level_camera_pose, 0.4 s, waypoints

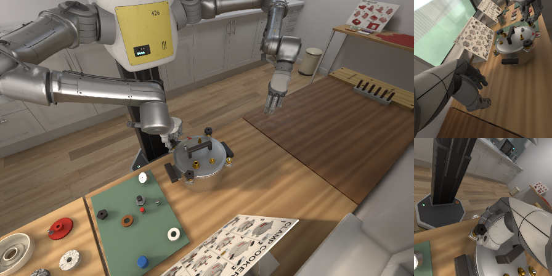R -128 542 515, 0 100 0, 23 0 97, 26, tips 15 30 133, 25 72 135, 6 71 135, -11 47 60. L 268 471 655, 0 100 0, 30 0 96, 32, tips 15 -27 135, 26 -74 136, 7 -75 136, -11 -43 71. Base. Camera 703, 1 71 71, 100 -2 0
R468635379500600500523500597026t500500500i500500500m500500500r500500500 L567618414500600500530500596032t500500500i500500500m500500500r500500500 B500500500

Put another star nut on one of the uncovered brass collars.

R468636379500600500533500594011t500525491i498487496m500489496
